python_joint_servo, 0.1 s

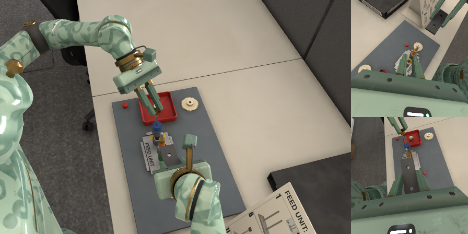R joints 77 50 -42 133 -119 89 -23, 473 -98 197, 23 67 -71, 95 -33 0, 35. L joints 91 44 -58 113 -104 82 -43, 529 64 195, 8 -70 -71, -99 -11 -1, 14. Torso joints 150. Camera 264 -370 866, 35 46 -81, 82 -57 3
right.servo_j([1.340, 0.874, -0.725, 2.317, -2.071, 1.559, -0.410])
right.gripper.move(0.035)
left.servo_j([1.582, 0.761, -1.016, 1.966, -1.824, 1.437, -0.749])
left.gripper.move(0.014)
torso.move(0.150)

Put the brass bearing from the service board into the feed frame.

right.gripper.move(0.000)
left.servo_j([1.577, 0.743, -1.024, 1.966, -1.840, 1.424, -0.732])
left.gripper.move(0.000)
